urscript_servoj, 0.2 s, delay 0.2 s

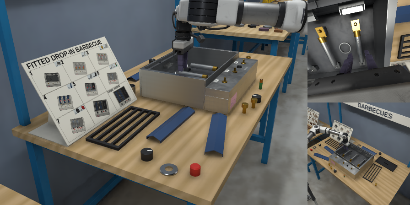R joints -28 95 100 90 85 79 115, 776 -161 137, 1 0 -100, -6 100 0, 36. Torso joints 674. Base. Camera 251 972 543, 46 -78 -42, -86 -50 -2
servoj([-0.4826, 1.6609, 1.7492, 1.5755, 1.4878, 1.3840, 2.0014])
rq_move(172)
set_torso([0.674])
set_base([0.000, 0.000, 0.0000])

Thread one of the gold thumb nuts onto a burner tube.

servoj([-0.5712, 1.7494, 1.7212, 1.8970, 1.4522, 1.3729, 1.1889])
rq_move(165)
set_base([0.000, 0.000, 0.0001])
